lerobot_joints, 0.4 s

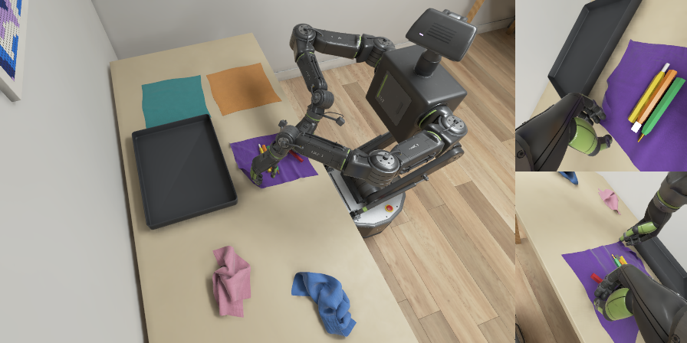R joints 99 28 -102 115 63 -65 69, 441 -5 801, -6 -2 -100, 89 46 -6, 1, tips 15 41 122, 21 56 124, 4 58 125, -13 60 122, -28 62 109. L joints 97 16 -97 63 79 -70 27, 631 84 830, -14 22 -97, -92 33 20, 30, tips 15 -24 125, 21 -69 126, 4 -69 126, -13 -70 122, -28 -72 109. Torso joints 253. Base. Camera 861 637 1835, -17 -49 -85, -95 32 0
{"right_j1.pos": 99.0, "right_j2.pos": 27.6, "right_j3.pos": -101.5, "right_j4.pos": 115.5, "right_j5.pos": 62.6, "right_j6.pos": -64.7, "right_j7.pos": 69.4, "right_grip.pos": 1, "right_thumb_x.pos": 15.4, "right_thumb_y.pos": 41.1, "right_thumb_z.pos": 122.4, "right_index_x.pos": 21.0, "right_index_y.pos": 55.6, "right_index_z.pos": 124.3, "right_middle_x.pos": 4.0, "right_middle_y.pos": 58.5, "right_middle_z.pos": 124.8, "right_ring_x.pos": -12.8, "right_ring_y.pos": 59.9, "right_ring_z.pos": 121.5, "right_little_x.pos": -27.7, "right_little_y.pos": 61.9, "right_little_z.pos": 109.4, "left_j1.pos": 97.2, "left_j2.pos": 16.2, "left_j3.pos": -97.0, "left_j4.pos": 63.2, "left_j5.pos": 79.1, "left_j6.pos": -69.8, "left_j7.pos": 26.6, "left_grip.pos": 31, "left_thumb_x.pos": 14.9, "left_thumb_y.pos": -24.3, "left_thumb_z.pos": 124.6, "left_index_x.pos": 20.9, "left_index_y.pos": -69.5, "left_index_z.pos": 125.7, "left_middle_x.pos": 4.0, "left_middle_y.pos": -69.4, "left_middle_z.pos": 125.5, "left_ring_x.pos": -12.8, "left_ring_y.pos": -70.1, "left_ring_z.pos": 121.8, "left_little_x.pos": -27.8, "left_little_y.pos": -71.6, "left_little_z.pos": 109.2, "t1.pos": 253.1, "forward.pos": 0.0, "left.pos": 0.0, "turn_left.pos": 0.0}

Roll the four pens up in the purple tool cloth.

{"right_j1.pos": 97.8, "right_j2.pos": 27.4, "right_j3.pos": -102.1, "right_j4.pos": 115.4, "right_j5.pos": 60.9, "right_j6.pos": -64.3, "right_j7.pos": 70.0, "right_grip.pos": 10, "right_thumb_x.pos": 14.6, "right_thumb_y.pos": 34.3, "right_thumb_z.pos": 124.7, "right_index_x.pos": 21.0, "right_index_y.pos": 59.0, "right_index_z.pos": 125.2, "right_middle_x.pos": 4.0, "right_middle_y.pos": 59.6, "right_middle_z.pos": 125.7, "right_ring_x.pos": -12.8, "right_ring_y.pos": 59.8, "right_ring_z.pos": 121.5, "right_little_x.pos": -28.0, "right_little_y.pos": 62.4, "right_little_z.pos": 109.3, "left_j1.pos": 96.5, "left_j2.pos": 16.2, "left_j3.pos": -97.1, "left_j4.pos": 63.2, "left_j5.pos": 78.6, "left_j6.pos": -69.1, "left_j7.pos": 26.9, "left_grip.pos": 32, "left_thumb_x.pos": 14.6, "left_thumb_y.pos": -24.3, "left_thumb_z.pos": 124.7, "left_index_x.pos": 20.9, "left_index_y.pos": -69.6, "left_index_z.pos": 125.7, "left_middle_x.pos": 4.0, "left_middle_y.pos": -69.5, "left_middle_z.pos": 125.5, "left_ring_x.pos": -12.7, "left_ring_y.pos": -70.2, "left_ring_z.pos": 121.7, "left_little_x.pos": -27.8, "left_little_y.pos": -71.8, "left_little_z.pos": 109.2, "t1.pos": 253.1, "forward.pos": 0.1, "left.pos": -0.2, "turn_left.pos": 0.0}
